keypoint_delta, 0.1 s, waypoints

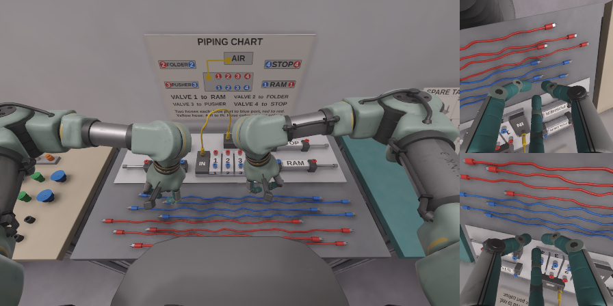R 104 521 305, 22 97 5, -90 18 41, 20, tips 0 -18 147, 16 9 147, -16 9 146. L -189 519 273, -26 97 0, -92 -25 -30, 20, tips 0 18 147, 16 -9 147, -16 -9 147. Base. Head 0 50. Camera 671, 0 77 64, 100 0 0

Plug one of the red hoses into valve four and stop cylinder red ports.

R549510443540482494532499486t500500500i499499500m500500500 L496509453466482499472497494t500500500i500500500m500500500 B500500500
